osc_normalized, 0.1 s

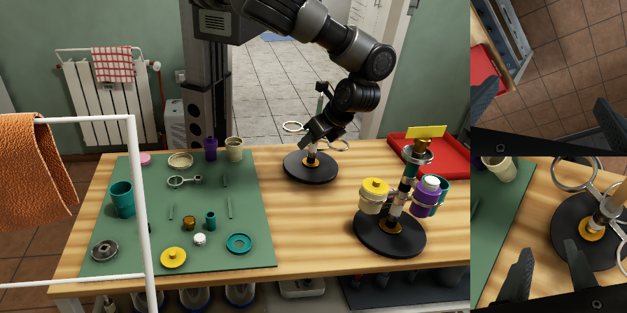R 434 -342 153, -49 21 -85, 39 92 0, 36. L 563 263 392, 0 0 -100, 0 100 0, 110. Base. Camera 636 -1102 647, -40 71 -58, 87 49 0

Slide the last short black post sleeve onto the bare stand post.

[-0.085, -0.120, -0.016, 0.001, -0.005, -0.086, 0.34, 0.000, 0.000, 0.000, 0.000, 0.000, 0.000, -1.00, 0.000, 0.000, 0.000]
